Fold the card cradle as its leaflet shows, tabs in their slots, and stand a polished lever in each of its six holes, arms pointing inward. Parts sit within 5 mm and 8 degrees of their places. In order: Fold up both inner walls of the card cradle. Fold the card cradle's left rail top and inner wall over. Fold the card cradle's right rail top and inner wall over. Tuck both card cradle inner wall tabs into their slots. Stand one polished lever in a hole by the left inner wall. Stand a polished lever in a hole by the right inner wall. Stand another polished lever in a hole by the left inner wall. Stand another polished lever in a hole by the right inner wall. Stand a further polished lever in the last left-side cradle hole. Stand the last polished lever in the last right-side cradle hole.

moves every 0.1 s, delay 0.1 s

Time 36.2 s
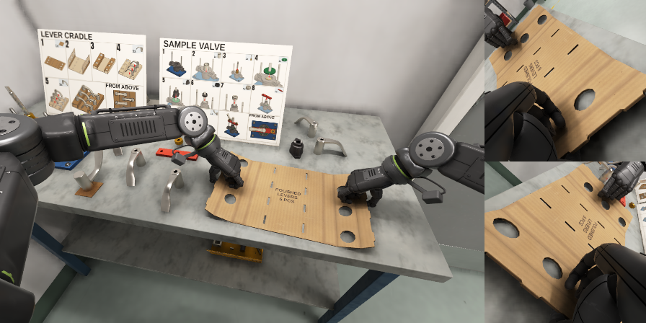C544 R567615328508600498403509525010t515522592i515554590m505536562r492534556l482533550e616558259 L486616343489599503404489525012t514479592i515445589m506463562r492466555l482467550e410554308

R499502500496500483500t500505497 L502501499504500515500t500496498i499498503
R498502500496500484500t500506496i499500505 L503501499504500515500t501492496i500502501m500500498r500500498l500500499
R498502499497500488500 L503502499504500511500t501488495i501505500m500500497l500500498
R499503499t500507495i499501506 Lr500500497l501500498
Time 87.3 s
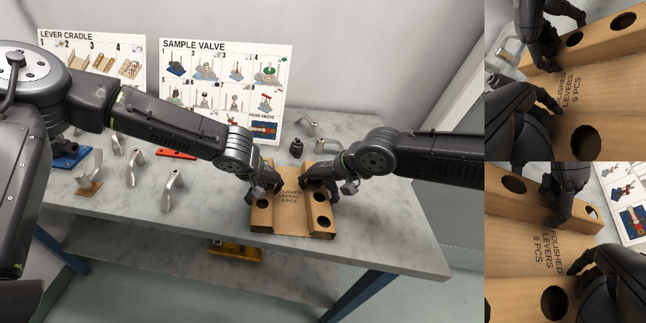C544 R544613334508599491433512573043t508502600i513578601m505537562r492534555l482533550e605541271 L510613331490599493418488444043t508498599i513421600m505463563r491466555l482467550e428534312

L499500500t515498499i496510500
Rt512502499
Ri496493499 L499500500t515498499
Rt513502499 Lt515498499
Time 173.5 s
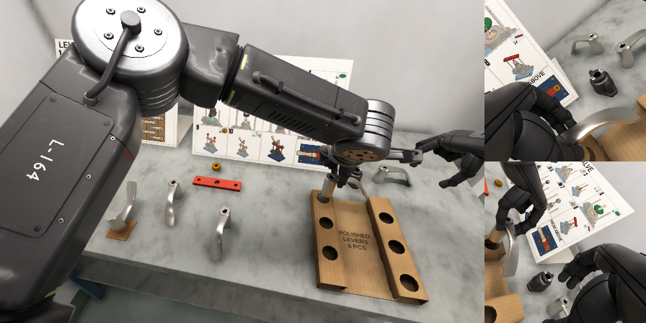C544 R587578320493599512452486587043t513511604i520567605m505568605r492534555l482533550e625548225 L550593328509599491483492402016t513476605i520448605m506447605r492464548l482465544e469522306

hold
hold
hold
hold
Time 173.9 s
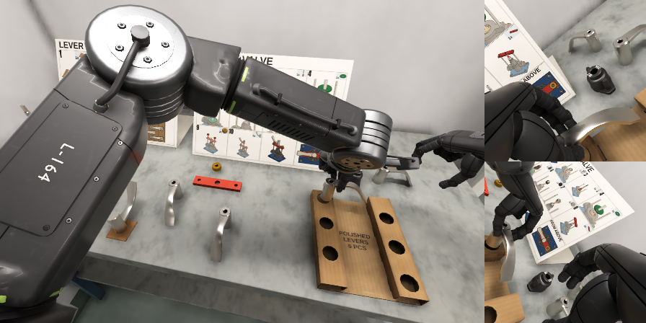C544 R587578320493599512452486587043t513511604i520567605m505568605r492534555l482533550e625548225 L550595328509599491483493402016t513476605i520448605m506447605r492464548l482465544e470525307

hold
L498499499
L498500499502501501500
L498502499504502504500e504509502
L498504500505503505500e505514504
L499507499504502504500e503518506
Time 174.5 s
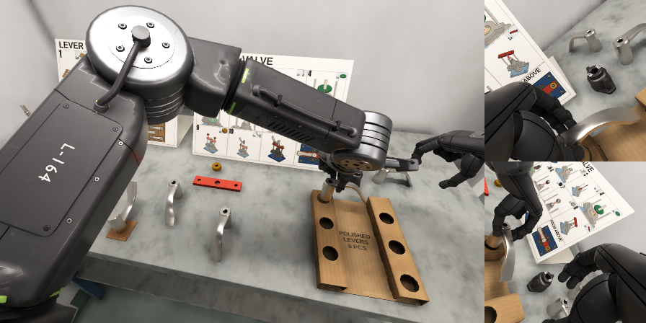C544 R587578320493599512452486587043t513511604i520567605m505568605r492534555l482533550e625548225 L550595328508599493483494402016t513476605i520448605m506447605r492464548l482465544e470525307

L499510499e502518506
L499513499e502518506
L499516499e501519506
L499517499e501520506
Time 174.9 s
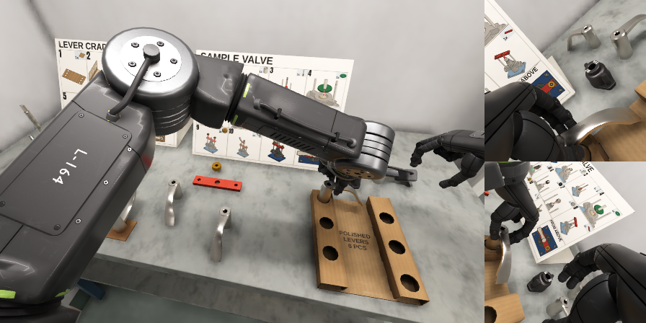C544 R587578320493599512452486587043t513511604i520567605m505568605r492534555l482533550e625548225 L550599329504600496481497402016t513476605i520448605m506447605r492464548l482465544e471531309

L498514499
hold
L499503499
L499500499
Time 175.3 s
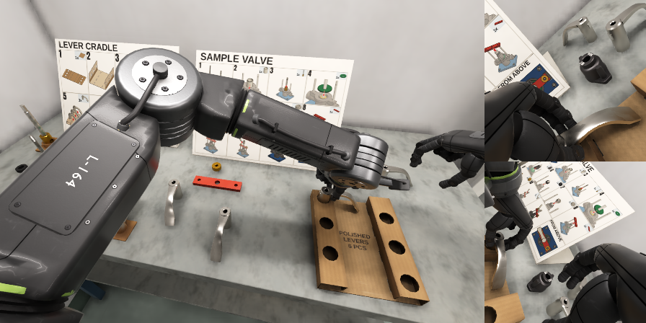C544 R587578320493599512452486587043t513511604i520567605m505568605r492534555l482533550e625548225 L550604329504600496481497402016t513476605i520448605m506447605r492464548l482465544e471536311

hold
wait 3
L498498499
hold
hold
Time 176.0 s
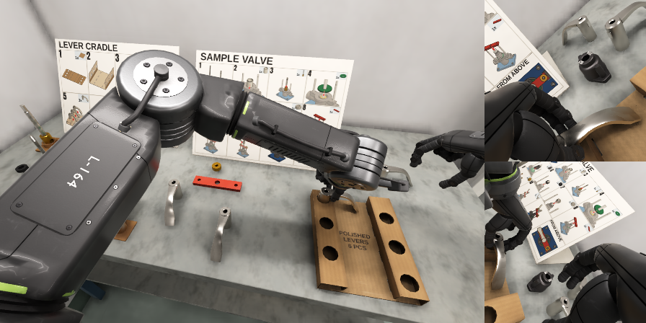C544 R587578320493599512452486587043t513511604i520567605m505568605r492534555l482533550e625548225 L550604329504600496481497402016t513476605i520448605m506447605r492464548l482465544e471536311

hold
L498500499t500496499i500502499m500502499e498506502
Lt499500500i500501500m500501500e500507502
Lt500501500i500499500m500499500
Lt500502500i500498500m500498500
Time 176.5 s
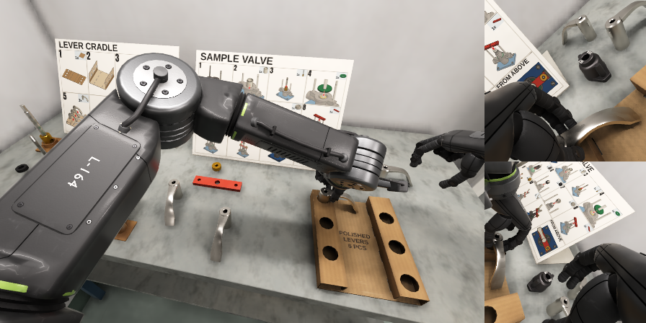C544 R587578320493599512452486587043t513511604i520567605m505568605r492534555l482533550e625548225 L550604329504600496481497402017t513477605i520447605m506447605r492464548l482465544e470537311

L499500499t500502500i500497500m500497500
R495499499500499500500 L498497499t500503500i500497500m500497500
R477499498499495500500 L496483500t500507500i500491500m500492500r500501502l500501502
R456498496499489500500 L490467501500501500500t500510500i500488500m500489500r500502503e491472495
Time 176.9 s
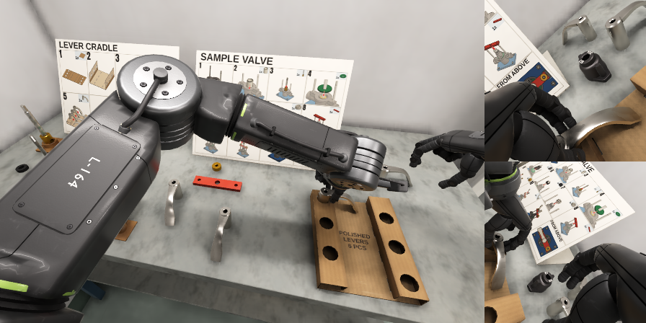C544 R586578320493599512452486587043t513511604i520567605m505568605r492534555l482533550e625548225 L550604329504600496481497402024t513480605i520444605m506443605r492465548l482465544e470537311

R439498495498485500500 L477458503501504500500r500503503e477459493
R431498494498483501500 L463456505502508500500r500502503l500500501e460459495
R429500493497483501500 L449462508502510500500r500500502l500500501e443469499
R428501493497483501500 L439469510503512500500r500499503l501501503e431479500
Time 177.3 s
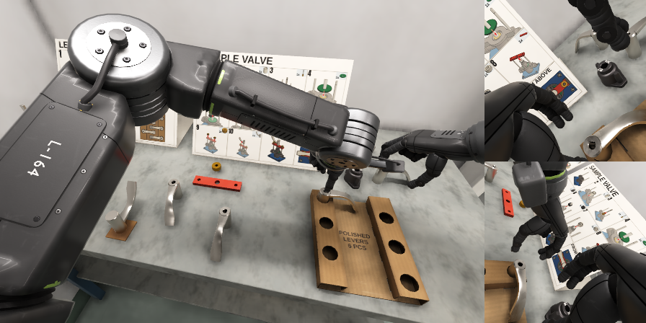C544 R568577319491599509439487578043t513511604i520567605m505568605r492534555l482533550e624545232 L542591330504600498476499403043t513489605i520433605m506433605r492468552l482466546e463527310

R428504494497483501500 L433476511503513500500l501501503e424487498
R429506494498483501500 L431479511503514500500e419498496
R429508493498483501500 L430482511503514500500l500500501
R430509493498483501500 L429484511503514500500
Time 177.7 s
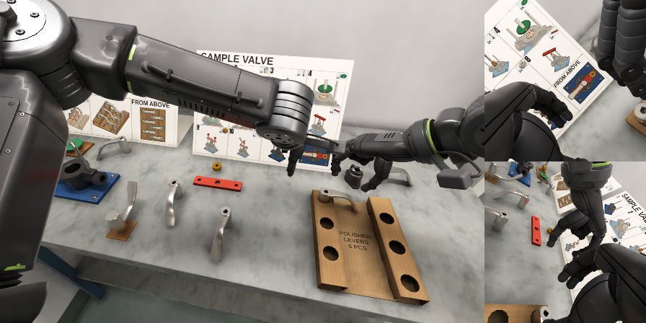C544 R545579317490599504425490566044t513511604i520567605m505568605r492534555l482533550e620541245 L522584334505600500462502407044t513489605i520433605m506433605r492467555l482467549e440522310

R430511494498483501500e470492551 L428487511503514500500
R430512494498482501500e465493552 L427489511503514500500
R430514494497483500500 L427490511503514500500
R430516494497483500500 L428491512503514499500
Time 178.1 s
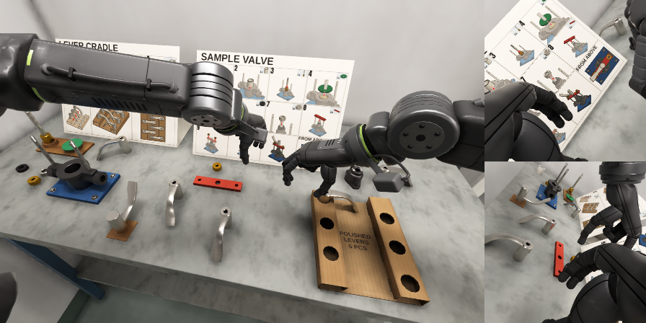C544 R523583315489599499414491550044t513511604i520567605m505568605r492534555l482533550e612538261 L500579338505600503449506414044t513489605i520433605m506433605r492467555l482467550e414525304

R431518494498483500500 L428492512504515499500e437527459
R432520494498483500500 L429495512504515499500e444528457
R432521494498484500500 L429497511503514499500
R436520494498485501500e447513538 L429499511503514499500
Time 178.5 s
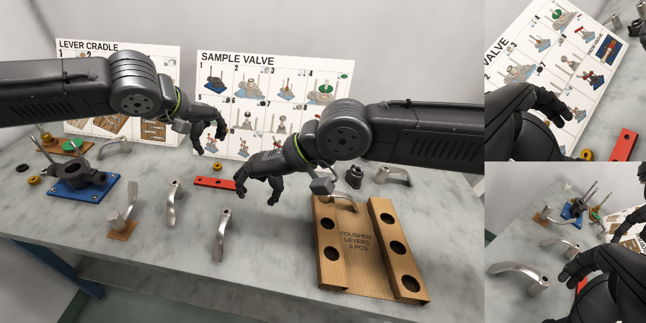C544 R502588313491599494406493533044t513511604i520567605m505568605r492534555l482533550e598538278 L477577342508600506435510424044t513489605i520433605m506433605r492467555l482467550e392533291

R454515495499489501500 L429500512503514499500
R474509497 L433501511503514499500
R491503498 L452500507503510499500
L474500503
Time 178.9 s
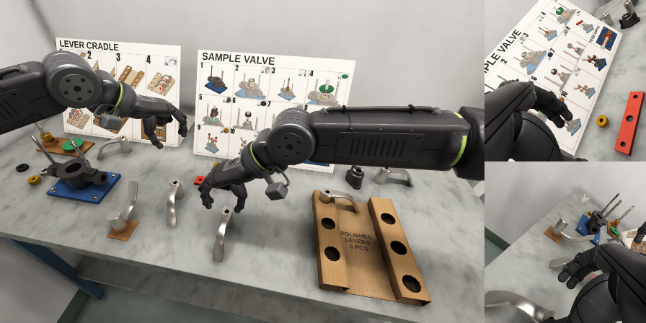C544 R488593312491599491403494522044t513511604i520567605m505568605r492534555l482533550e584541287 L455577346511599508425513435044t513489605i520433605m506433605r492467555l482467550e381543278

hold
hold
hold
hold
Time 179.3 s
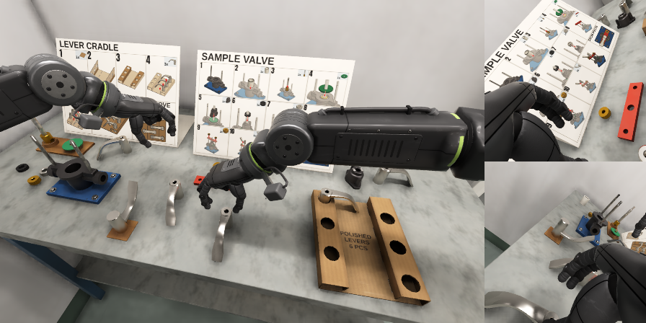C544 R487593312491599491403493522044t513511604i520567605m505568605r492534555l482533550e583541288 L450577347511599509423514438044t513489605i520433605m506433605r492467555l482467550e378546274

hold
hold
L502499498
R502500499 L503499498
L503499498
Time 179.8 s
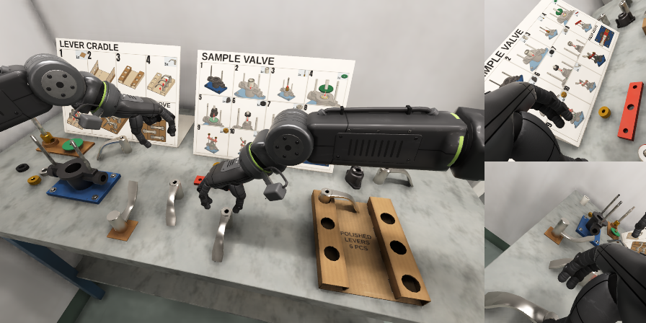C544 R487593312491599491403493522044t513511604i520567605m505568605r492534555l482533550e583541288 L450577347511599509423514438044t513489605i520433605m506433605r492467555l482467550e378546274

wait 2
R501499498
hold
L501499499
R502504498t500504500i500496500m500496500
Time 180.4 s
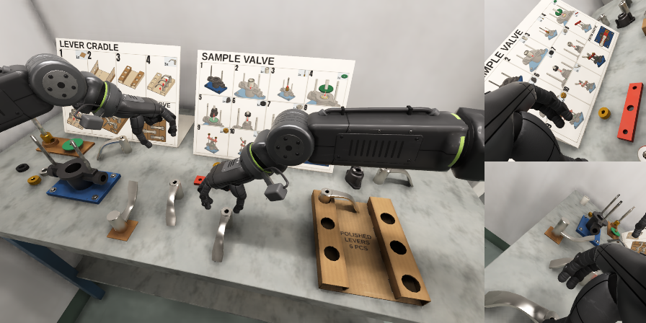C544 R487593312491599491403493522044t513511604i520567605m505568605r492534555l482533550e584541288 L451577347511599509423514438044t513489605i520433605m506433605r492467555l482467550e378546275

R503517498500499500500t500505500i500495500m500495500
R503528498t500505500i500495500m500495500
R503533498t500504500i500495500m500495500
R502528498t500504500i500495500m500495500
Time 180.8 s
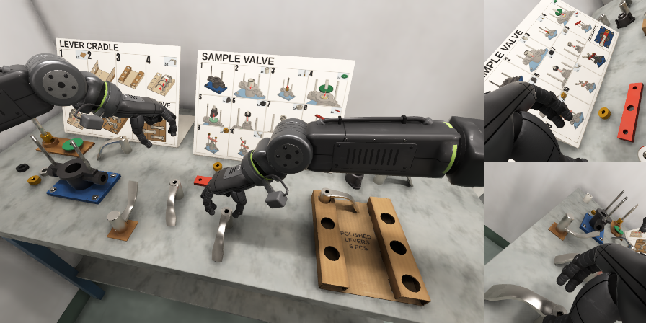C544 R488599312491599491403493521034t513516604i520562605m505563605r492534555l482533550e584544288 L451577347511599509423514438044t513489605i520433605m506433605r492467555l482467550e378546275

R501518498t500504500i500495500m500495500
Rt500504500i500495500m500495500
Rt500504500i500495500m500495500
Rt500504500i500495500m500495500
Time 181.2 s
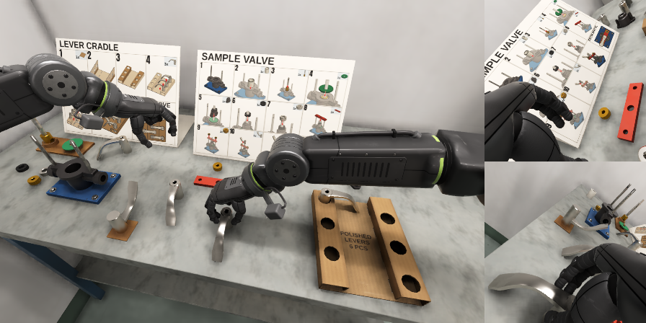C544 R488605312491599491402493521023t513521605i520556605m505557605r492534555l482533550e584548288 L451577347511599509423514438044t513489605i520433605m506433605r492467555l482467550e378546275

Rt500505500i500495500m500495500
Rt500505500i500495500m500501500
Rt500501499i500499499m500499499
Rt500506498i499497498m500496498r500500499l501500499
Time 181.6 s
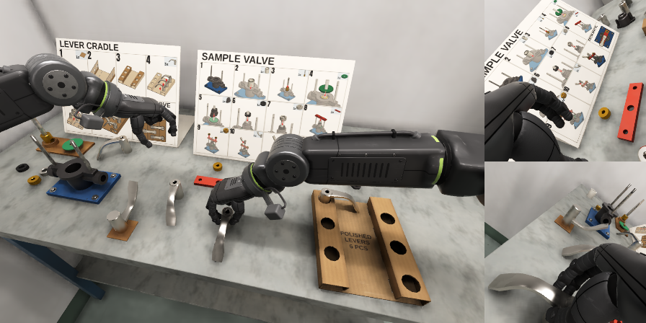C544 R488605312491599491402493521017t513524605i520552606m505554606r492534555l482533550e584548289 L451577347511599509423514438044t513489605i520433605m506433605r492467555l482467550e378546275

R501500499t500507498i499496498m500494498r500500497l501500498
Rm500496499
Rl501500498
Rr500500498l501500498
Rr500500498
Rr500500498l500500498
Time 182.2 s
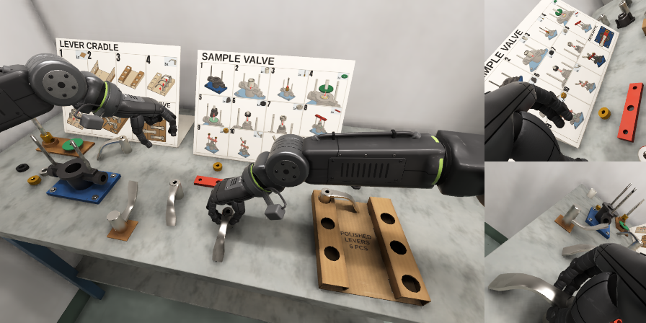C544 R488605312491599491402493521015t513524604i520552605m506553605r492534552l483533547e584548289 L451577347511599509423514438044t513489605i520433605m506433605r492467555l482467550e378546275

R501498499
R501494499
R501486499r500501498l500501499e500491499
R501471498e502484497
R504458498e503478495
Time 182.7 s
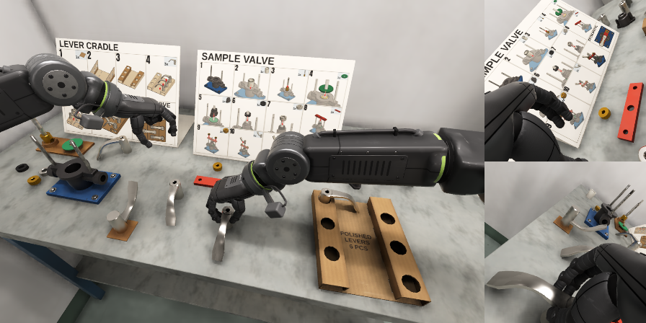C544 R488603312491599491402493521016t513524604i520552605m506553605r492534549l482533545e584547288 L451577347511599509423514438044t513489605i520433605m506433605r492467555l482467550e378546274

R510452499500501500500
R518454499500504500500t501507498r499501499l500501499
R526464500500512500500
R534475500500519500500
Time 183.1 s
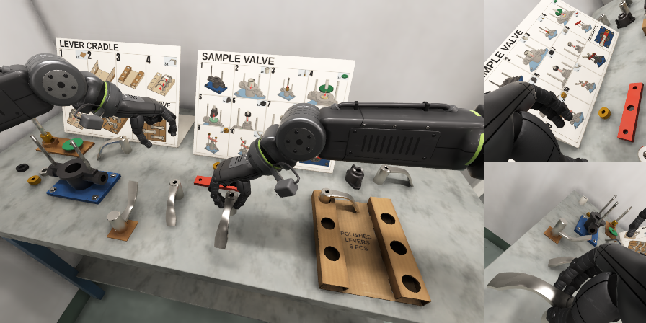C544 R492589312491599492403493524015t513524604i520552605m506553605r491535548l482534544e587540286 L451577347511599509423514438044t513489605i520433605m506433605r492467555l482467550e378546275

R541485500500523500500
R546491500500525500500e534482467
R549495500500525500500e534485465
R551498500500525500500e533489463
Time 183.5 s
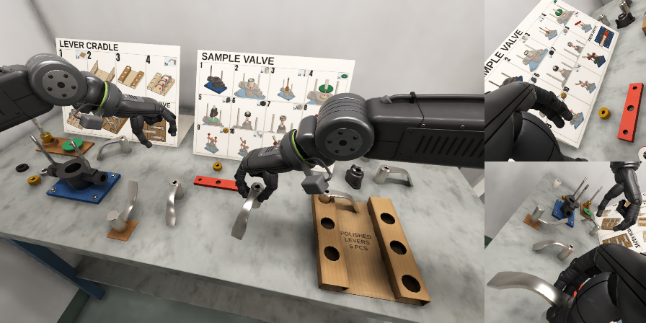C544 R504584312489599494412493547015t513524604i520552605m506553605r491535548l482535544e597534277 L451577347511599509423514438044t513489605i520433605m506433605r492467555l482467550e378546275

R552498500500526500500e531493463
R552499501500526500500e529497463
R552499501500526500500
R552499501500526499500
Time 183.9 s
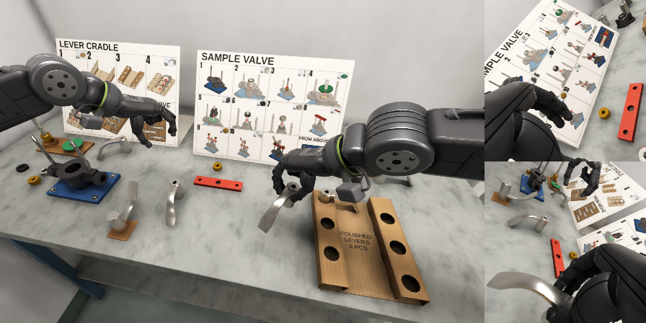C544 R521584313487599498429493570015t513524604i520552605m506553605r491535548l482535544e607531265 L451577347511599509423514438044t513489605i520433605m506433605r492467555l482467550e378546275

R552498501500526499500
R552499500500526499500
R552499501500526499500
R552499501500526500500e517509466
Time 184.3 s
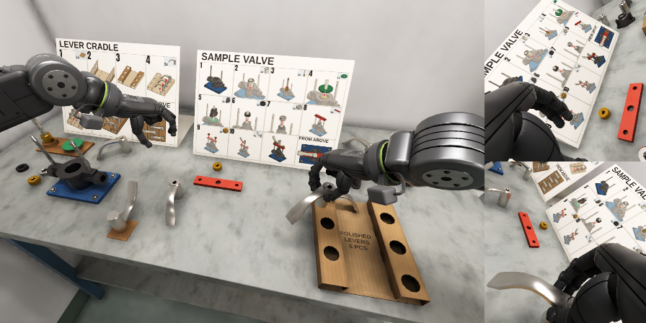C544 R537584314487599501452493588015t513524604i520552605m506553605r491535548l482535544e616533253 L451577347511599509423514438044t513489605i520433605m506433605r492467555l482467550e378546275

R552499501500526500500e514509468
R552498501500526499500
R552499501500526499500
R551499501500526499500
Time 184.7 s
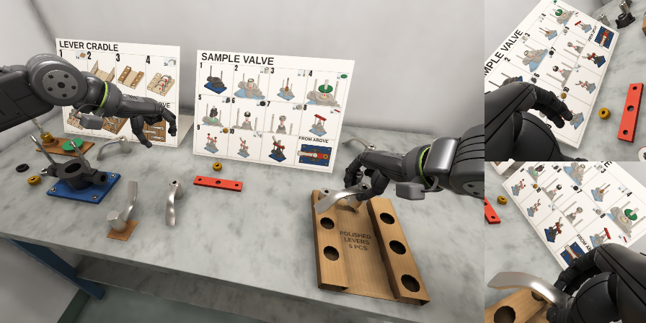C544 R554584315488599505479493598015t513524604i520552605m506553605r491535548l482535544e621536242 L451577347511599509423514438044t513489605i520433605m506433605r492467555l482467550e378546275

R551500501500526499500
R547503500500524499500
R539511500500519499500
R528520500500514499500
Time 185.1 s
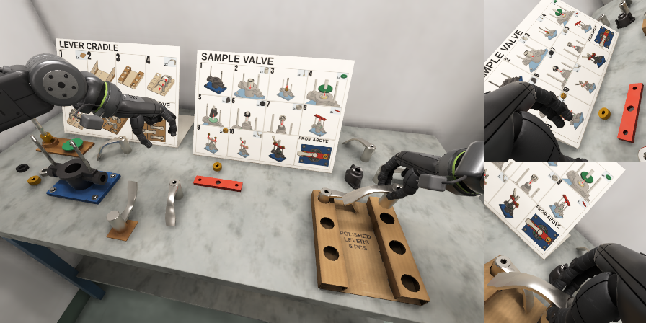C544 R570585316489599508507492599015t513524604i520552605m506553605r491535548l482535544e624541233 L451577347511599509423514438044t513489605i520433605m506433605r492467555l482467550e378546275

R516527500
R508527500e500505502
R502519499
Rt501507498i500497499m499496498
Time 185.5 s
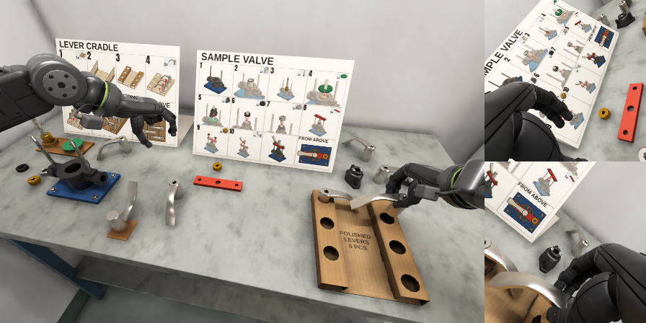C544 R575593316491599509516493598015t513524604i520552605m506553605r491535548l482535544e625544231 L451577347511599509423514438044t513489605i520433605m506433605r492467555l482467550e378546275

hold
hold
hold
R500499499
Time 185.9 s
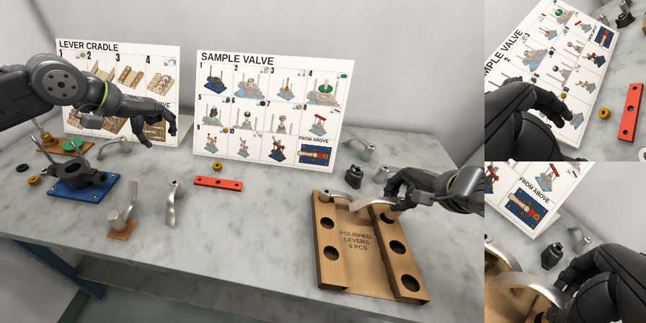C544 R575595316491599509516492598015t513524604i520552605m505553605r491535548l482535544e625544231 L451577347511599509423514438044t513489605i520433605m506433605r492467555l482467550e378546275

hold
hold
R499499499
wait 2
R500499499
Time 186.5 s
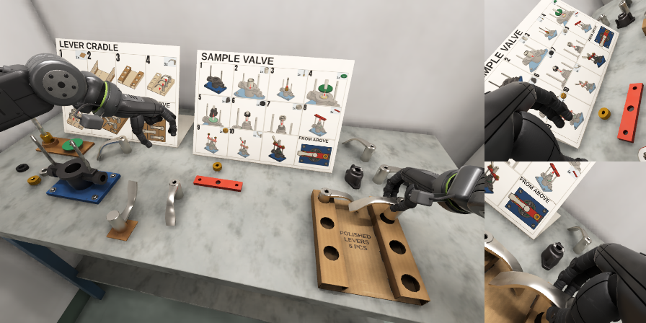C544 R575595316491599509516492598015t513524604i520552605m505553605r491535548l482535544e625544231 L451577347511599509423514438044t513489605i520433605m506433605r492467555l482467550e378546275

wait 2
R499501500497499499500
R498503501495498498500
R498507501
R499509500
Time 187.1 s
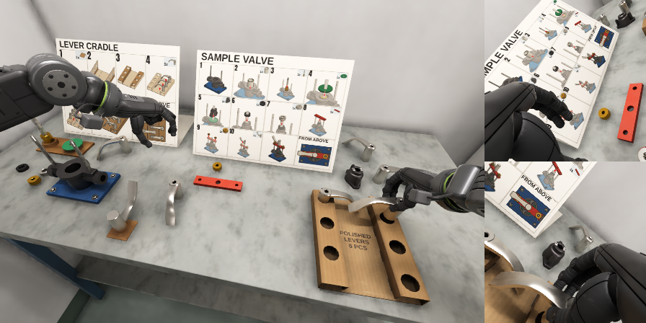C544 R575595316492599507515495599015t513524604i520552605m505553605r491535548l482535544e624544233 L451577347511599509423514438044t513489605i520433605m506433605r492467555l482467550e378546275

R500512499499499499500
R500514498
R500516498
R501516498
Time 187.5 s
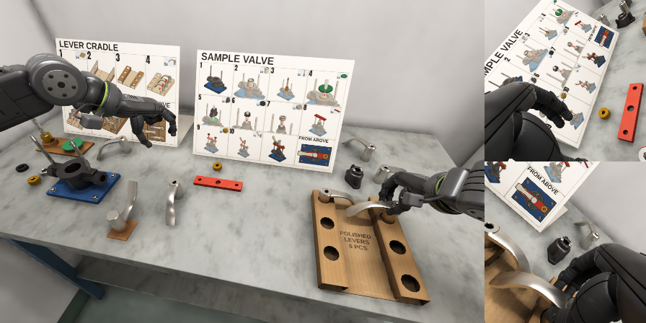C544 R575599316493600504514497599015t513524604i520552605m505553605r491535548l482535544e624544235 L451577347511599509423514438044t513489605i520433605m506433605r492467555l482467550e378546275

R501511499
hold
R500501499
hold
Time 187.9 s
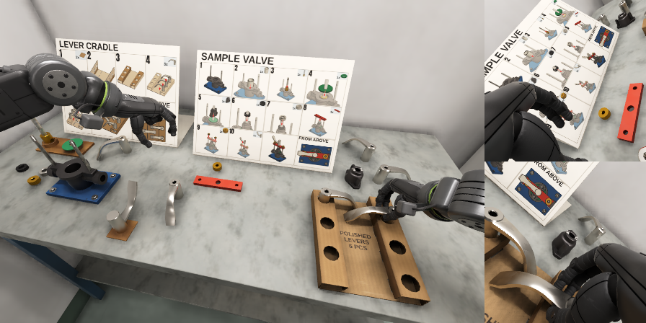C544 R575604316493600504514497599015t513524604i520552605m505553605r491535548l482535544e624546235 L451577347511599509423514438044t513489605i520433605m506433605r492467555l482467550e378546275

hold
R500500499t500503499i500499500m500498499 L502503493499508500500
R500501499t499500500i500499500m500499500 L503508488497515500500
Rt500499500i500501500m500501500 L505512484496521500500
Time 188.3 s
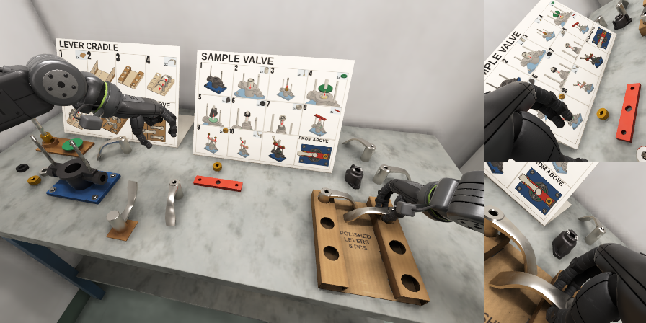C544 R575604316493600504514497599016t513523604i520552605m505553605r491535548l482535544e624546235 L451578346511599508420514441044t513489605i520433605m506433605r492467555l482467550e378546275

Rt500499500i500502500m500502500 L505515483496523500500
Rt500498500i500503500m500503500 L506516482496524500500
R500497499t500497500i500503500m500503500 L506517482496525501500
R500483499t500492500i500509500m500509500r500499502l500500501 L506519482495525501500e507498512
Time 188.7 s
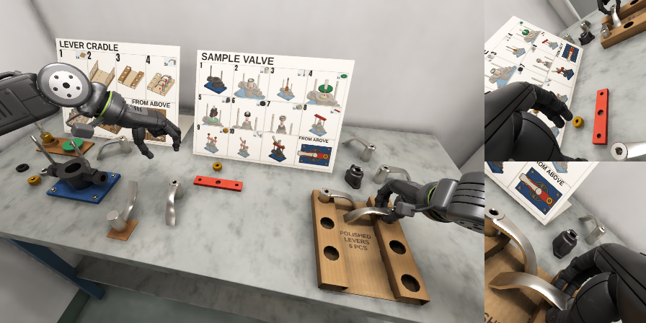C544 R575604316493600504514497599021t513521604i520555605m505555605r491535548l482535544e624546235 L453583341512599500408511462044t513489605i520433605m506433605r492467555l482467550e379547276

R500467499t500490500i500512500m500511500r500499504l500500503 L506521482495524501500
R503458500501496500500m500509500r500499503l501498504 L506522482495524502500
R506457500502491499500l500499503 L506522482496523502500
R511462502503484498500m500502500r500500502 L504516487497517501500
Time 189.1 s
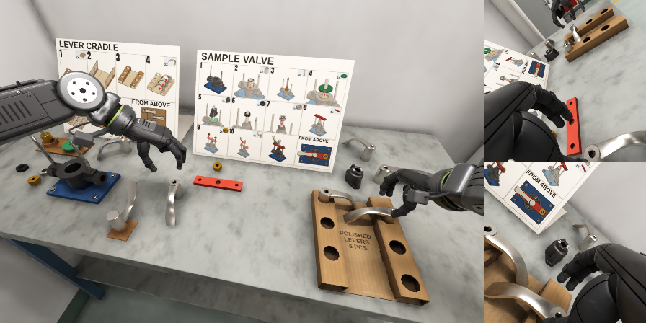C544 R575595316493600504512496599042t513512604i520566605m505566605r491534551l482534547e625544234 L454590335509599492401508488044t513489605i520433605m506433605r492467555l482467550e381547280

R515468503503480497500l500500501
R516472503504477497500l501500501
R517476503505476498500r500500502
R517478504505475498500l501500501
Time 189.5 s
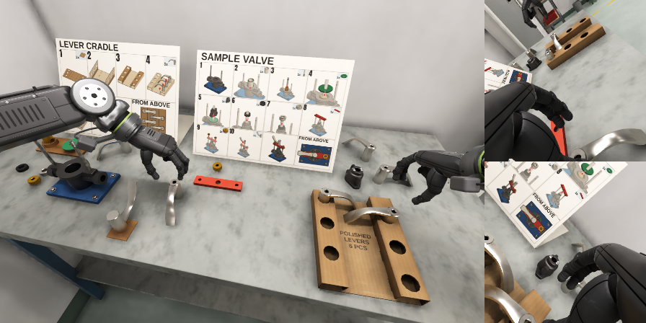C544 R580585318495600506490493599044t513511604i520567605m505568605r491534553l482533549e625544228 L455593333507599489400507499044t513489605i520433605m506433605r492467555l482467550e382547283

R518481504505475498500r500500502
R518483504506475498500e500499495
R517486503506477499500l500499501
R512491502504483499500
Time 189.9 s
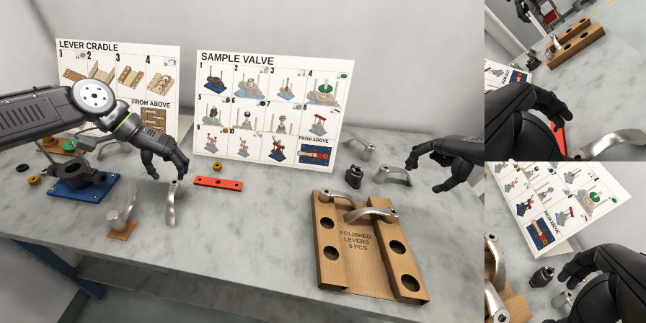C544 R585579319494599510463488592044t513511604i520567605m505568605r491534555l482533550e626545225 L455593333507599489400507499044t513489605i520433605m506433605r492467555l482467550e382547283

hold
R502498500501496500500
hold
R500499499
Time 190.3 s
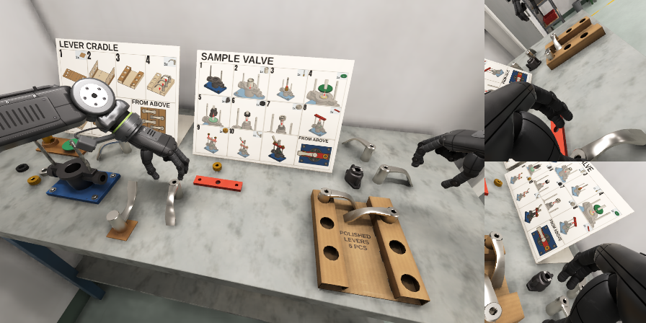C544 R588577320493599512453486587044t513511604i520567605m505568605r491534555l482532550e626545225 L455593333507599489400507499044t513489605i520433605m506433605r492467555l482467550e382547283

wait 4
L499500499
hold
hold
L500514499t500495500i500505500m500505500
L500527499501499500500
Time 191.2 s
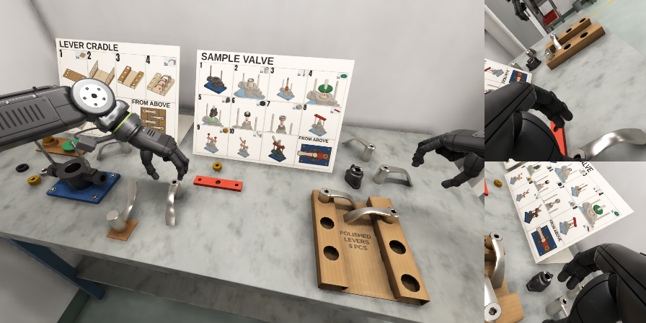C544 R588577320493599512453486587044t513511604i520567605m505568605r491534555l482532550e626545225 L455593333507599489400507499044t513489605i520433605m506433605r492467555l482467550e382547283

L500534499t500495500i500505500m500506500
L499532499t500495500i500506500m500506500
L499522498t500496500i500505500m500506500
Lt500495500i500506500m500506500
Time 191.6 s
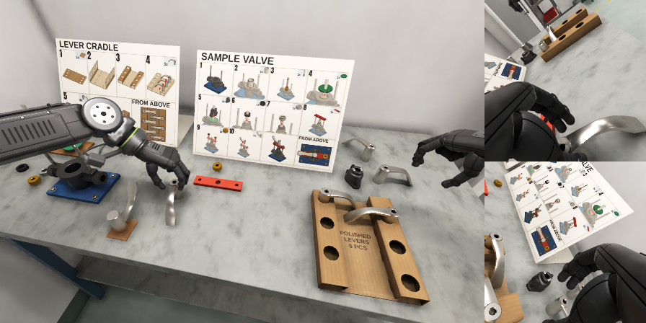C544 R588577320493599512453486587044t513511604i520567605m505568605r491534555l482532550e626545225 L455603333507599490400507499029t513483605i520440606m506441606r492467555l482467550e382550283

Lt500495500i500506500m500506500
Lt500495500i500506500m500503500
L500500499t500495500i500506500m500500499
Lt500495500i500506500
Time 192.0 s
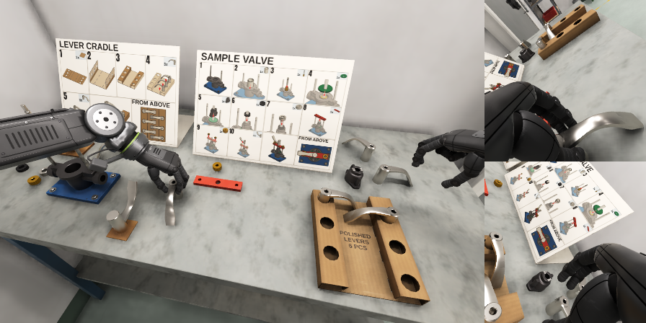C544 R588577320493599512453486587044t513511604i520567605m505568605r491534555l482532550e626545225 L455605333507599490400507499018t513477605i520447606m506446606r492467555l482467550e382551283

Lt500498500i500502500m500501500
Lt500495498i499504498m499504499
Lt501492498i499505498m499505499r500500498l500500498
Lt501492498i499505498
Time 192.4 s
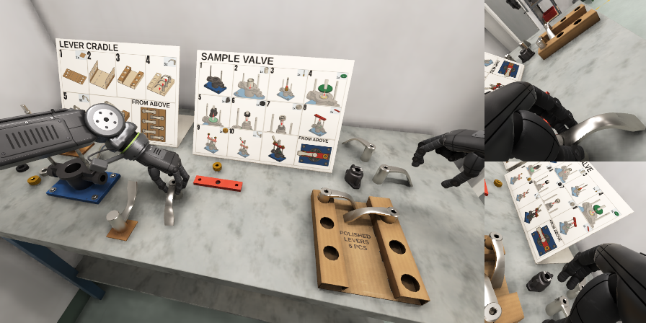C544 R588577320493599512453486587044t513511604i520567605m505568605r491534555l482532550e626545225 L455605333507599490400507499016t513476605i520449606m505446605r492467555l482467550e382551283

Lt501491498i499505499m500504499r500500497l501500498
Ll501500498
Lr500500498
Li499505498r500500498l500500498
hold
L500495499
L500489499r500499499l500499499
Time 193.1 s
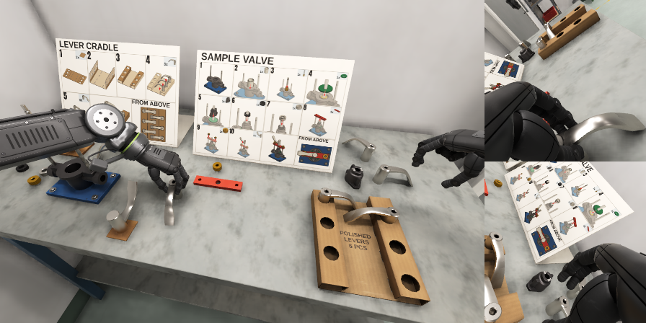C544 R588577320493599512453486587044t513511604i520567605m505568605r491534555l482532550e626545225 L455605333507599490400507499015t513475605i520449606m505447605r492467550l482467545e382551283

L500476499e501491500
L502463499
L507455497r499499499l500499499
L514454495500499500500
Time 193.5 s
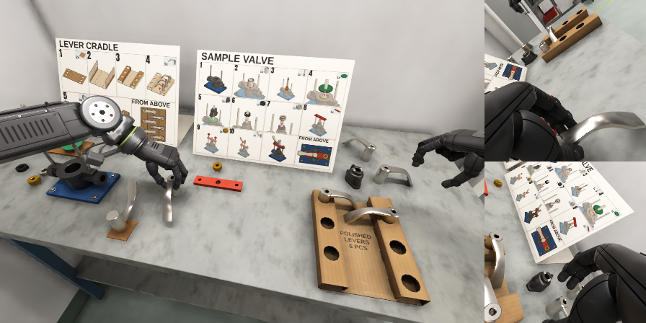C544 R588577320493599512453486587044t513511604i520567605m505568605r491534555l482532550e626545224 L455600333507599490400507499015t513475605i520449605m505447605r492466550l482466545e382549283

L523461493499492500500
L530470492499485500500
L539480490500480500500
L545488488500477500500e508485508
